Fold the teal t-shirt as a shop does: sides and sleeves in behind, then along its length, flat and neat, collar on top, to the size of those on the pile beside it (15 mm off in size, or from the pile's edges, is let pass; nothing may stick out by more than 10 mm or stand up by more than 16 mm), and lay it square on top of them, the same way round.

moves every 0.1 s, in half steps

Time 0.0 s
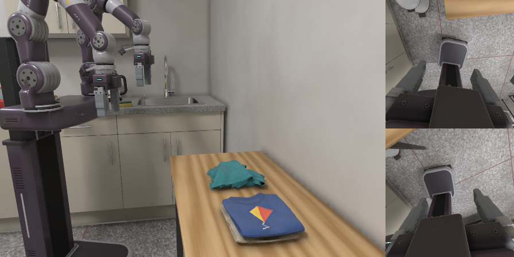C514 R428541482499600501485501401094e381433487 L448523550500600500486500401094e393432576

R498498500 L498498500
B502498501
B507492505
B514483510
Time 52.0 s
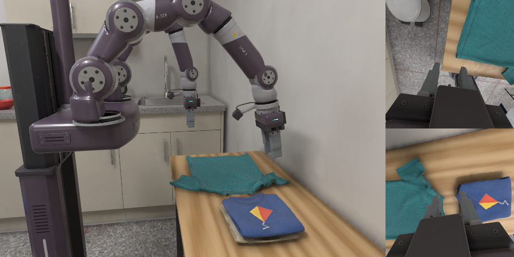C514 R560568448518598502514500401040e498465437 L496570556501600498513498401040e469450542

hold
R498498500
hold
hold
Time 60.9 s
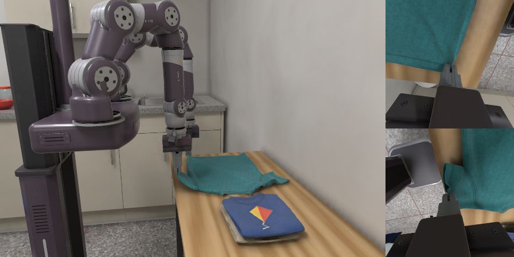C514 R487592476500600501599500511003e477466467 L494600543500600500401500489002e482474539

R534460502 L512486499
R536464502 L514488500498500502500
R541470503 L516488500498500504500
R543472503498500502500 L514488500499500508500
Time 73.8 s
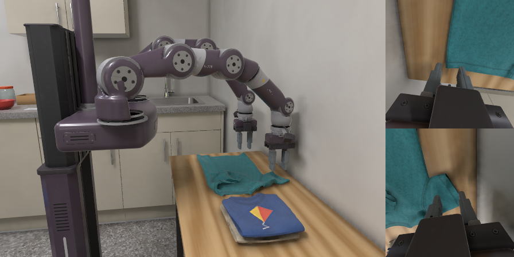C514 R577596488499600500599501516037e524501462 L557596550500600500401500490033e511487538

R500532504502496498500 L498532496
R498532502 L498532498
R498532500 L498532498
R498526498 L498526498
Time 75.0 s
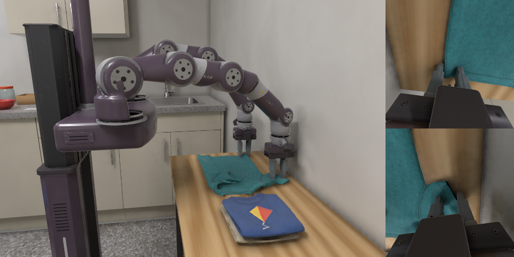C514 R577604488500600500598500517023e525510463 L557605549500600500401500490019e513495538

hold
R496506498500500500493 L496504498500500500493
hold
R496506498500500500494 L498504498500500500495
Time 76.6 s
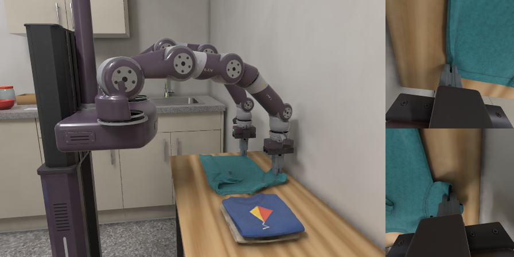C514 R576599488500600500599500517003e524504463 L556603549500600500401500490003e512492538

R479454496 L490476499
R473454497 L488478497
R467458496 L484480498
R463462494500500500500 L482482498500500498500
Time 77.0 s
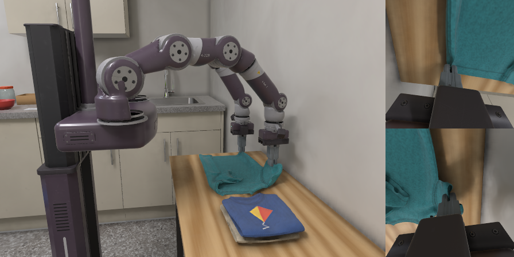C514 R571591488501600500599499517003e522492463 L554598549500600500401500490003e510488538

R461468495502500498500 L480484498501500494500
R459472495503500496500 L479488496503500492500
R457474495505500493500 L477488497503500490500
R453480496505500493500 L477490497503500490500
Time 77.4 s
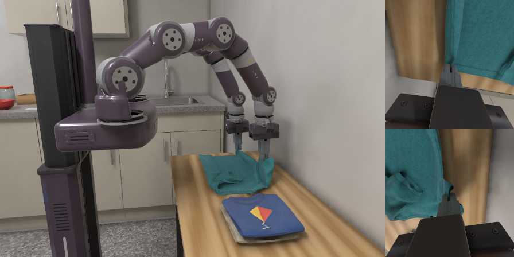C514 R562585487505600503598495517003e517480462 L550596549507600501401507490002e507482538

R453486496505500493500 L477492497503500488500
R453490494507500493500 L477496497505500487500
R451492494507500493500 L475496497505500487500
R451494494505500493500 L475496497505500487500
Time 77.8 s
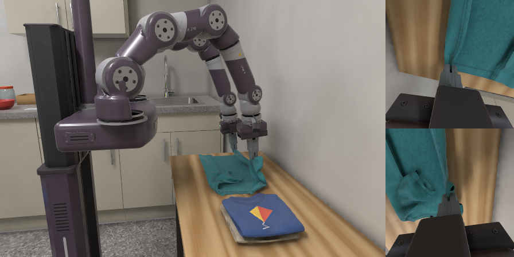C514 R553584486510599507598488516003e511471461 L545595548516599504402516490002e504478537

R451496496505500493500 L475496497503500488500
R451502496505500491500 L475500497503500490500
R453508494507500491500e488490501 L477502497503500488500e482500498
R455514495507500493500e486494504 L479504496504500485500e486500498
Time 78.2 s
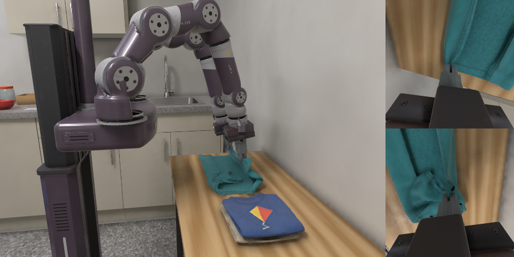C514 R543585485516598512597482516003e507467461 L540596548525597506404525490002e501476537

R455516495507500493500 L479506496504500485500
R457520495505500491500 L480508498505500487500
R461526495507500489500 L480508498505500487500
R465532496507500491500 L482510498504500485500
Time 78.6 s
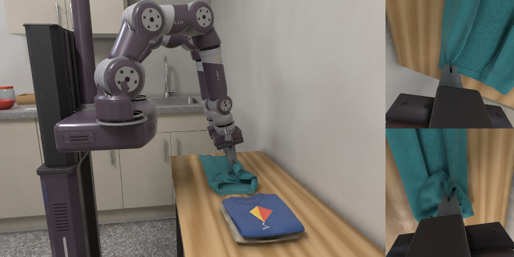C514 R535590484523596515596475515003e502469462 L536598547534594509406534491002e499476537

R469534496509500491500 L484512498504500483500
R475534497507500491500 L488514497504500485500
R484534498507500491500 L492512499504500485500
R490528497505500491500 L496510498503500490500
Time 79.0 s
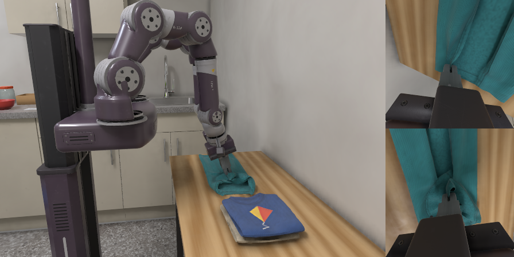C514 R531598484529594520594468513003e501475463 L534601547543590511411544492002e498480537

R494518499503500494500 L496506498501500492500
R496508498 L498502498502500496500
R498502498
hold
hold
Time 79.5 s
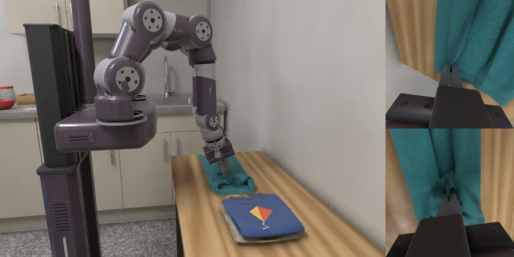C514 R530600483531593520593466513003e501478464 L534601547545588512412546493002e499482537

hold
hold
R498498500
R500498502
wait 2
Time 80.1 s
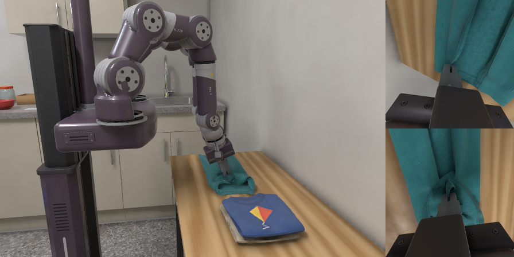C514 R531600484531593520593466513003e501478464 L534601547545588512412546493002e499482537

R498500498
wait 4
R502492500 L502496500
R504484500 L504492500
R508476499 L506490499500500502500
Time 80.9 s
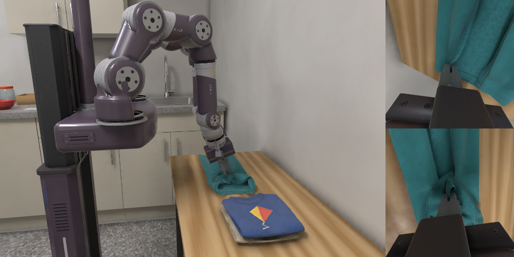C514 R531598484531593520593467513003e501477463 L535601547545588512412546493002e499481537

R514472498498500502500 L508488499498500504500
R518470500 L510488501
R524470501498500504500 L508490501498500502500
R531470502498500502500 L506494499
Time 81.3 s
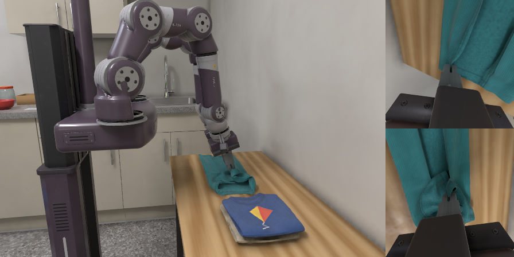C514 R535592484529594520594468514003e501472461 L537599547543590511410544492002e499479537

R535474504 L504496500
R527482503500500498500
R510496501502500496500 L498500500502500498500
R496510498503500494500 L496504498
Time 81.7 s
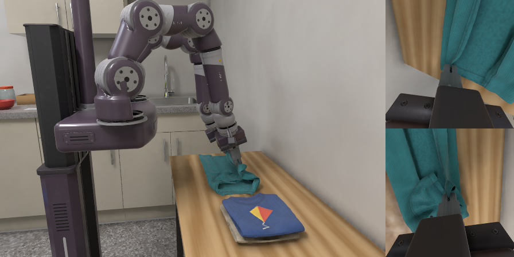C514 R540589485529594519594468514003e502471460 L538599548543590511410544492002e499479537

R488520499505500493500 L494506497502500496500
R477530497505500495500 L492508497
R471534495503500496500 L490508497
R471532495503500496500 L492506499502500498500
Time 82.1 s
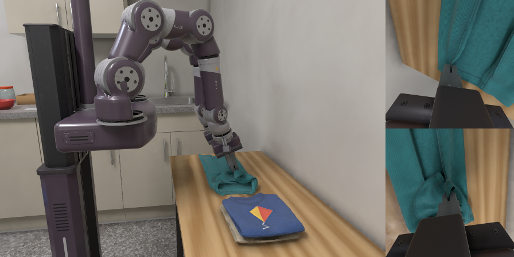C514 R536595484532592522593464513003e502476461 L536601547544589512411545493002e499481537

R477524497 L492504499
R486512498 L494502499500500498500
hold
hold
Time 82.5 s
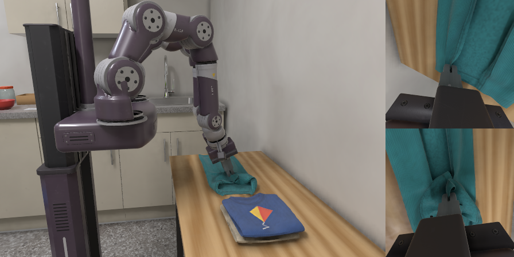C514 R534599484533591523592463512003e502478463 L535602547545588512412546493002e499482537

hold
R493500495498500502519 L492498499500500504520
R485500490495500507500 L483498496499500508500
R474500485493500511500 L471498495497500512500
R464500482490500513500 L463498494496500517500
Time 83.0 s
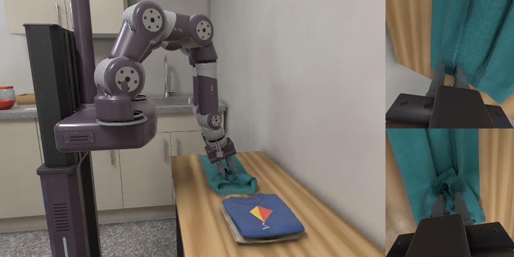C514 R531599482529594520594468513022e502477463 L532602547540591511409541492022e499481537

R457500479488500518500 L457498493494500521500
R457498477486500520500 L457496493493500523500
R467488476486500520500 L463490496495500523500
R475476477488500518500 L471482497496500521500
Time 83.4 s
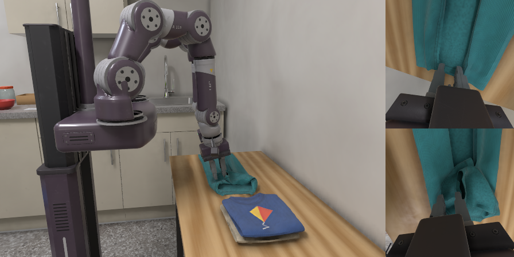C514 R523598478517598511597482516022e500474463 L524601546526596507404527491022e497477538

R485464476490500515500 L478472499496500517500
R491456473490500513500e487464477 L482464500496500515500
R497458472493500509500e485468474 L484466502497500512500
R499466472495500505500 L488470501497500510500
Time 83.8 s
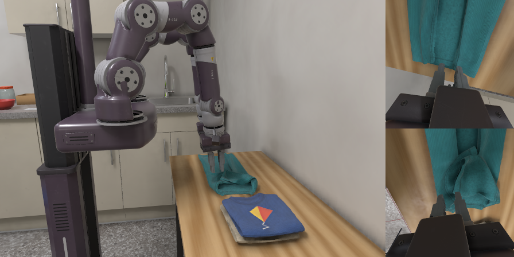C514 R520590473508600505598492517022e498467458 L520595546516599505402516490022e495470538

R502472469 L490474503499500508500
R504474467498502502500 L491476505499500506500
R504474467498502504500 L491476505498500504500
R504474465497502504500 L491474505498500504500
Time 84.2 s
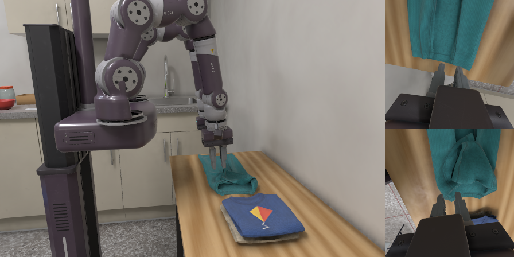C514 R521585467505600504599494516022e497462453 L518590547511599503401511490022e492466538

R508476463 L489474505499500506500
R507478459 L491476505499500506500
R507478457498502502500 L491478505498500504500
R509480455496502502500 L491478505498500504500
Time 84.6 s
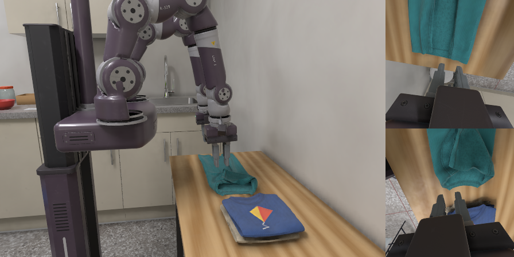C514 R523580459504600503599496515022e496458447 L516585548508600502401508490022e490462539

R513482454496502502500 L493478507499500506500
R514484452 L493480509499500506500
R516486450498500502500 L495482509499500506500
R516490448496500502500 L493482509498500504500
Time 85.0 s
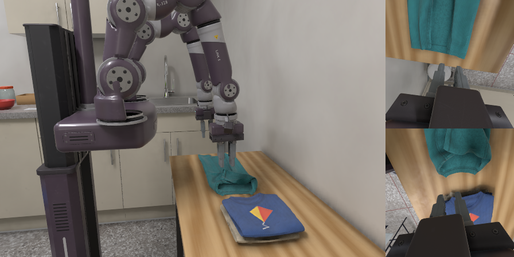C514 R526577449502600502599498515022e497456441 L515581550503600501401504490022e488459540

R518492449496502502500 L495484509498500504500
R517494454 L495486509498500504500
R514496464 L497490506
R509498475498500500500 L497492504500500502500
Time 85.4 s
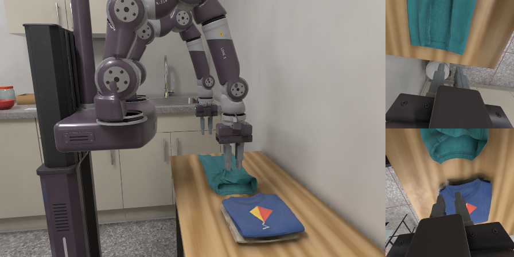C514 R529576440500600501599499514022e499456435 L514578552501600500401501490022e487458541

R505500487
hold
hold
hold
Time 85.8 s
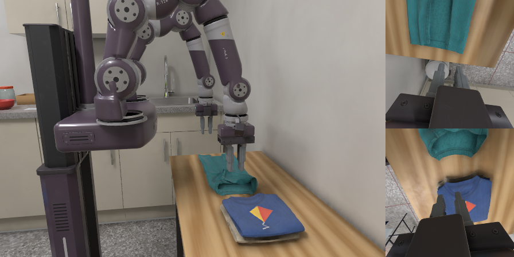C514 R530576438500600500599500514022e499456434 L514578552500600500401500490022e486457541

R500498504500500500492 L504500498500506500514
R503500512 L508500497500512500500
R508504519 L514502498500520500500
R509506527 L520506500500528500500
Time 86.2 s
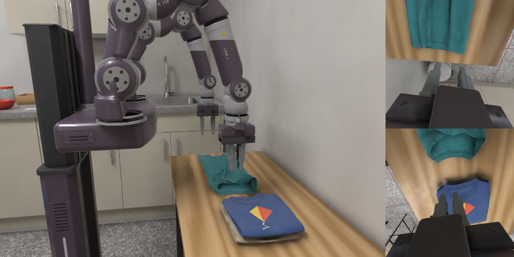C514 R531576441500600500599500514014e500457436 L516578552500600500400500498036e488458540

R512508531 L526506499500534500500
R514508535 L526506497500538500500
R514510535 L526506497500538500500
R514510535 L528506497500538498500
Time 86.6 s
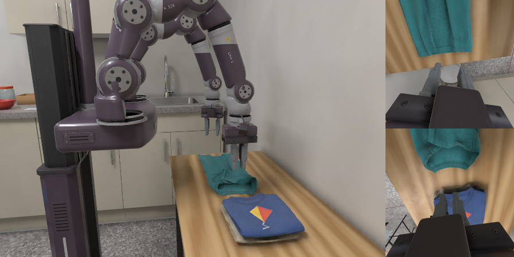C514 R534578448500600499599500514014e503460440 L522580552499600500403499524036e491461540

R516510532 L528506497500538498500
R516510532 L528508499500540498500
R516510532 L530508498500540500500
R518510532 L528506497500538500500
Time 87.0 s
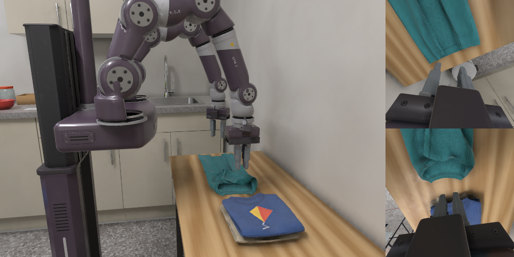C514 R538581455500600499599500514014e505463445 L528582552500600500414500551036e495465540

R520512532 L528506497500538498500
R520514530 L528506497500538498500
R518514530 L528506497500538500500
R520512528 L528506497500538500500
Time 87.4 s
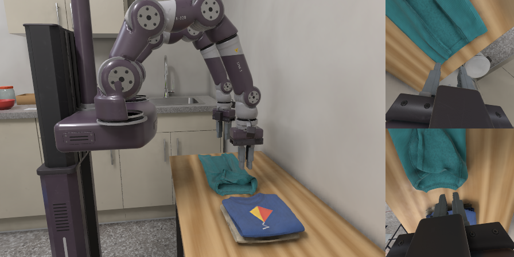C514 R542584461500600499599500514014e508467449 L534584551499600500432500573036e498468539

R519512526 L526506497500536498500
R517512522 L522506497500532498500
R512508517 L516502498500524498500
R507504511 L510502499500516500500
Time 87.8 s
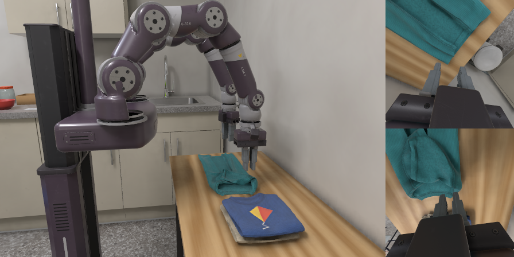C514 R546587466500600499599500514014e510471452 L539585551500600500450500587036e501471539

R503502506
L502498498
hold
L498498498
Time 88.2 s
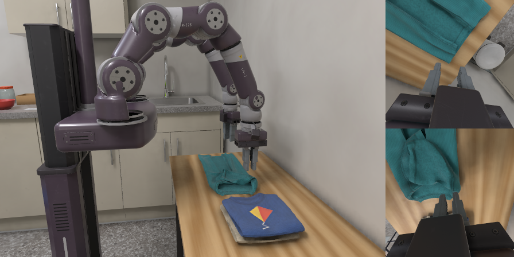C514 R547587467500600500599500514014e511472452 L540585551500600500453500588036e501471539

hold
hold
R506500499
R514502500
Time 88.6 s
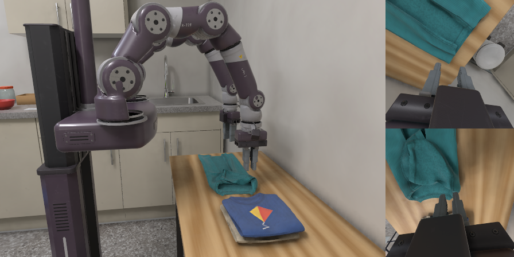C514 R547587467500600500599500514014e511472452 L540585551500600500453500588036e501471539

R522504501
R527508503
R527512503
R520516502
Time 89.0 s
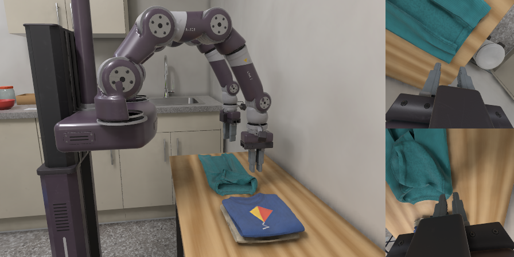C514 R553589468500600500599500514014e514476453 L540585551500600500453500588036e501471539

R514516502
R508518501
R498522498
R490524497
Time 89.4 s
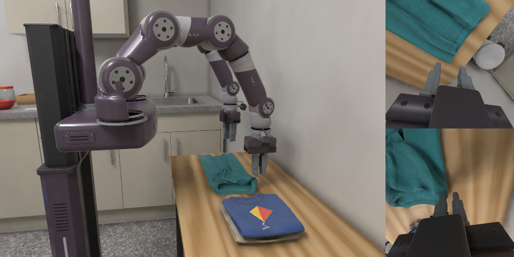C514 R555593468500600500599500514014e516480453 L540585551500600500453500588036e501471539

R484524498
R482524498
R480526498
R482524498
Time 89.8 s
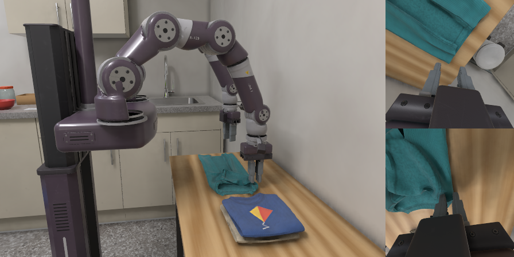C514 R551599468500600500599500514014e516483454 L540585551500600500453500588036e501471539

R488522497
R494520499
R496518498
R496512498
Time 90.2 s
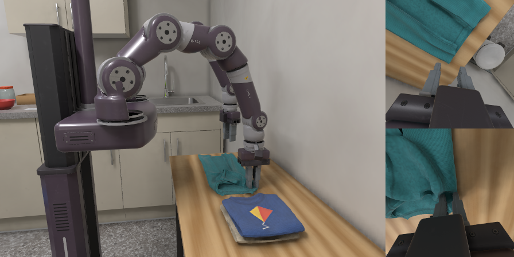C514 R550604468500600500599500514014e517486455 L540585551500600500453500588036e501471539

R498506498
hold
hold
R496494498
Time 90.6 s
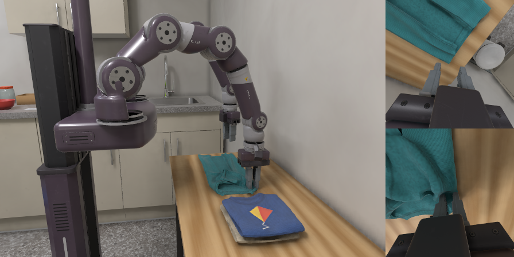C514 R550604468500600500599500514014e517487455 L540585551500600500453500588036e501471539

R496482498
R496464498
R496452498
R490454497
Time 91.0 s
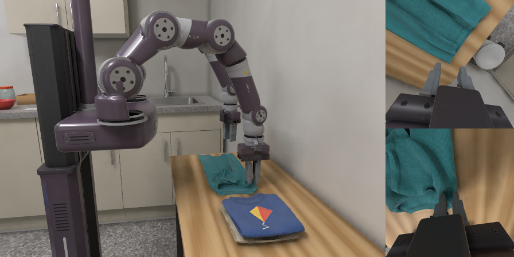C514 R550598468500600500599500514014e515481454 L540586551500600500453500588036e501471539

R481462496
R463472494
R445478493
R432484490
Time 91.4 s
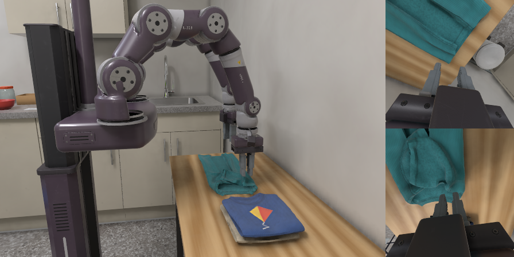C514 R542591467501600500599499514014e510474453 L540586551500600500453500588036e501471539

R428490489
R432496488
R436502490
R444506491
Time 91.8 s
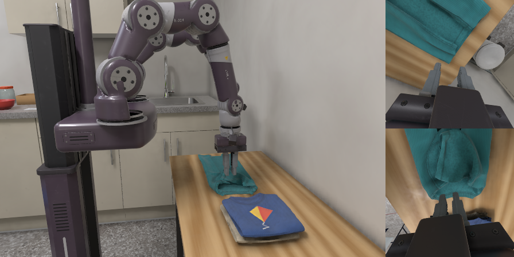C514 R529590465501600500599499514014e505469453 L540585551500600500453500588036e501471539

R451508492
R461508493
R473506495
R483504496
